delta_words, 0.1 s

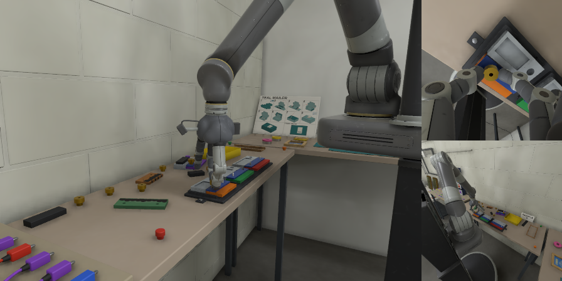R 13 230 748, -1 100 5, -20 -5 98, 20, tips 0 -23 176, 30 110 168, 0 20 178, -30 110 168. Base. Camera 1085, 0 17 99, 100 -1 0

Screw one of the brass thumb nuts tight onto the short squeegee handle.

R left 1 down 1 cw 28 close 15t500503499i500501499m500497499r500500500 B500500500
